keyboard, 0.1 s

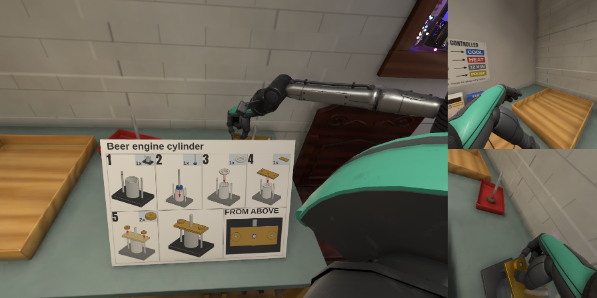R 68 415 545, 1 100 -1, -65 2 76, 11, tips 13 27 124, 17 64 125, 7 44 71, -9 40 63, -21 40 57. L -479 352 85, -9 67 73, 87 41 -27, 96, tips 15 12 123, 21 -106 124, 4 -106 125, -13 -107 122, -28 -104 102. Base. Head -41 37. Camera 555, 4 66 75, 100 -6 0

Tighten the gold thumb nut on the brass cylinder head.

R> z2 thumb -1 -3 0 index -1 3 0
